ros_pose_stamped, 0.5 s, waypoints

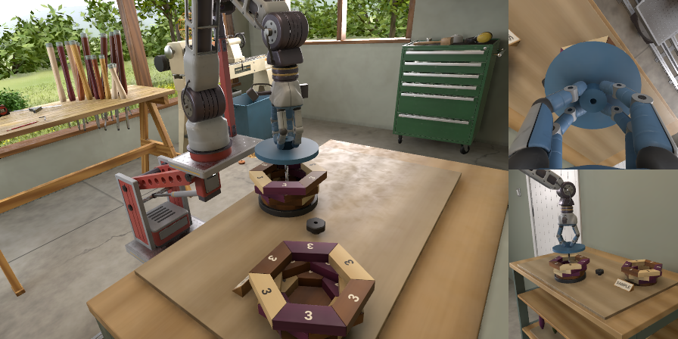R 741 -130 189, -2 -1 -100, -75 66 1, 17, tips 19 -16 145, 18 17 146, -18 17 146, -18 -17 145. Base. Camera 1175 -736 472, -61 67 -43, 76 64 -8
pose: {position: {x: 0.7411, y: -0.1302, z: 0.1885}, orientation: {x: 0.414, y: -0.910, z: 0.001, w: 0.013}}
gripper: {position: 0.0171}
thumb: {thumb_x: 0.0190, thumb_y: -0.0163, thumb_z: 0.1453}
index: {index_x: 0.0184, index_y: 0.0168, index_z: 0.1456}
middle: {middle_x: -0.0184, middle_y: 0.0166, middle_z: 0.1456}
ring: {ring_x: -0.0184, ring_y: -0.0170, ring_z: 0.1455}
base: {forward: 0.0000, left: 0.0000, turn_left: 0.000}

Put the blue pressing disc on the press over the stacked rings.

pose: {position: {x: 0.7400, y: -0.1306, z: 0.1809}, orientation: {x: 0.414, y: -0.910, z: 0.001, w: 0.013}}
gripper: {position: 0.0020}
thumb: {thumb_x: 0.0180, thumb_y: -0.0023, thumb_z: 0.1393}
index: {index_x: 0.0194, index_y: -0.0052, index_z: 0.1356}
middle: {middle_x: -0.0174, middle_y: -0.0035, middle_z: 0.1374}
ring: {ring_x: -0.0174, ring_y: 0.0050, ring_z: 0.1355}
base: {forward: 0.0000, left: 0.0002, turn_left: 0.000}
